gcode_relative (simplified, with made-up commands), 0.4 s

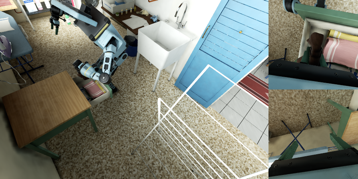R 406 -316 962, 41 0 -91, 0 100 0, 110. L 364 152 683, -20 -16 -97, -1 99 -16, 21. Base. Camera 640 1185 1806, -43 -40 -81, -77 63 10

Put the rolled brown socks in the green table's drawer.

T2 G91 G1 X-1.1 Y-0.8 Z-9.8 A-0.7 B-0.1 C-0.1 S19.8
